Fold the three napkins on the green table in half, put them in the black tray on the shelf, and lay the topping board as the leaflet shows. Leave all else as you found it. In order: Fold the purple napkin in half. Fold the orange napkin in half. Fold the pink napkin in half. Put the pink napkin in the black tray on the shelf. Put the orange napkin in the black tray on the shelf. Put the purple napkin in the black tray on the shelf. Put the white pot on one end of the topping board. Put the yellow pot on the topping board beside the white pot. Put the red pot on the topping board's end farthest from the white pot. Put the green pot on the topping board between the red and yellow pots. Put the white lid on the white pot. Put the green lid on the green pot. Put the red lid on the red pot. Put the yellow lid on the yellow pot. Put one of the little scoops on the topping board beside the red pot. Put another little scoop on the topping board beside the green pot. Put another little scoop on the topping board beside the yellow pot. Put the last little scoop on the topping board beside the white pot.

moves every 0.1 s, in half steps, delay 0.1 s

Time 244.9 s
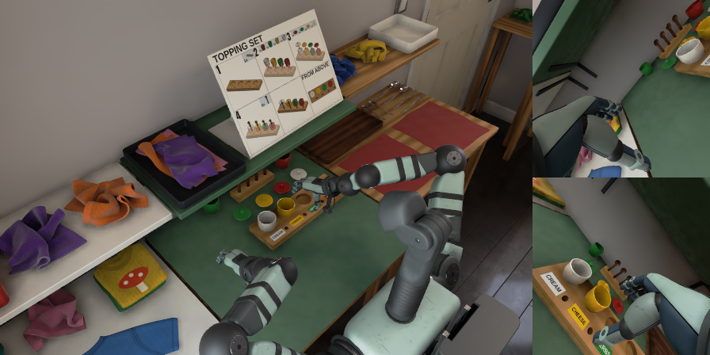C544 R529758494480597517425474561076t513495604i517584605m503584605r489585602e623701475 L477755425482597519566526430081t512508604i518414605m503413605r490413603e480695340

Re502516494 L501522498e499524502
R501500498 L501518498e499520502
L501514498e499516502
L501512498e499512502
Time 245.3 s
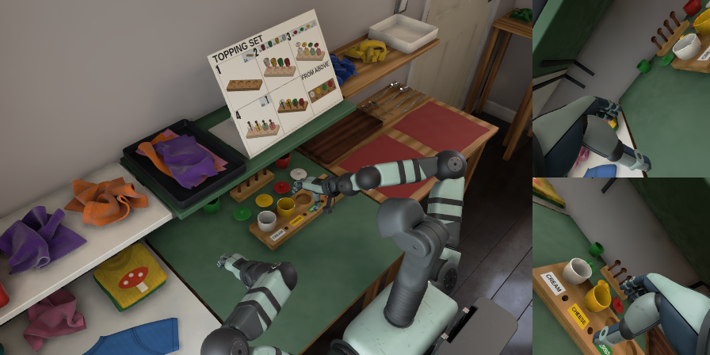C544 R529758495480597517425474561076t513495604i517584605m503584605r489585602e624704474 L477759425482597519566526430081t512508604i518414605m503413605r490413603e480700340

R501500498 L501508498e499510502
L501504498
hold
hold
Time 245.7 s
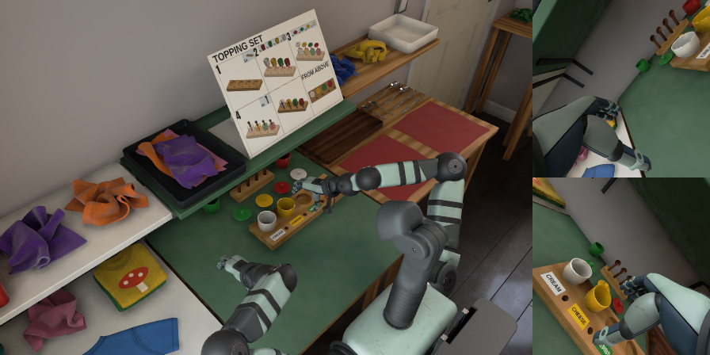C544 R529758494480597517425474561076t513495604i517584605m503584605r489585602e624705473 L477760425482597519566526430081t512508604i518414605m503413605r490413603e480702340

hold
B501498500
B507489499
L503500499 B515476499
B523464498
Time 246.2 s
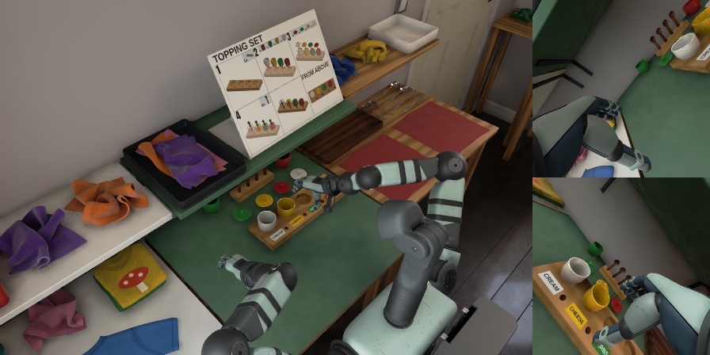C544 R529757496480596517425474561076t513495604i517584605m503584605r489585602e625705475 L478760427482597519566526430081t512508604i518414605m503413605r490413603e481702342

R505504511497500501500 B527456498
B528456498
B524461498
B518472498
